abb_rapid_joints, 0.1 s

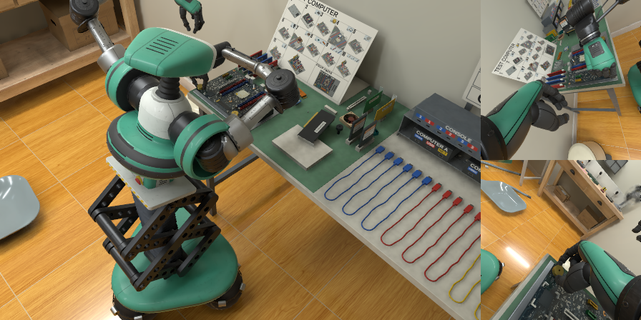R joints 124 6 -97 100 113 -46 -12, 359 202 886, 0 -1 -100, -18 98 -1, 6, tips 10 32 123, 19 62 125, 7 45 63, -10 42 56, -22 42 51. L joints 28 126 -7 100 158 -70 -63, 456 364 1024, 1 0 -100, -49 87 0, 13, tips 15 -33 125, 24 -61 126, 7 -61 126, -10 -41 66, -21 -39 59. Torso joints 129. Base. Camera -416 -951 1964, 44 51 -74, 76 -65 -1
T_ROB_R: MoveAbsJ [124.0,6.4,-96.7,100.2,113.3,-46.5,-11.8], vmax, fine, tool0;
T_ROB_R: g_MoveTo 6.3;
T_ROB_R: Set_thumb [9.6,32.0,123.4];
T_ROB_R: Set_index [18.9,61.5,124.9];
T_ROB_R: Set_middle [7.0,45.0,62.6];
T_ROB_R: Set_ring [-10.4,42.4,56.1];
T_ROB_R: Set_little [-22.0,42.2,51.2];
T_ROB_L: MoveAbsJ [28.1,125.9,-7.1,99.7,157.9,-70.4,-62.7], vmax, fine, tool0;
T_ROB_L: g_MoveTo 13.1;
T_ROB_L: Set_thumb [15.4,-32.6,124.7];
T_ROB_L: Set_index [24.0,-60.9,126.1];
T_ROB_L: Set_middle [6.7,-60.6,125.5];
T_ROB_L: Set_ring [-9.7,-40.6,66.0];
T_ROB_L: Set_little [-21.4,-39.5,59.5];
Set_torso [128.6];
Set_base [0.0,0.0,0.0];

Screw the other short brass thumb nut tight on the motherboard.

T_ROB_R: MoveAbsJ [124.4,6.5,-96.8,100.6,113.1,-46.2,-10.9], vmax, fine, tool0;
T_ROB_R: g_MoveTo 0.0;
T_ROB_R: Set_thumb [15.7,39.9,121.4];
T_ROB_R: Set_index [18.9,54.5,122.9];
T_ROB_R: Set_middle [6.9,45.0,62.6];
T_ROB_R: Set_ring [-10.6,42.6,55.8];
T_ROB_R: Set_little [-21.5,41.4,51.5];
T_ROB_L: MoveAbsJ [28.3,125.9,-7.2,99.8,157.9,-70.5,-62.7], vmax, fine, tool0;
T_ROB_L: g_MoveTo 13.7;
T_ROB_L: Set_thumb [15.4,-32.2,124.7];
T_ROB_L: Set_index [24.0,-60.8,126.1];
T_ROB_L: Set_middle [6.8,-59.9,125.6];
T_ROB_L: Set_ring [-9.7,-40.6,66.1];
T_ROB_L: Set_little [-20.9,-39.5,59.2];
Set_base [0.0,0.1,0.0];
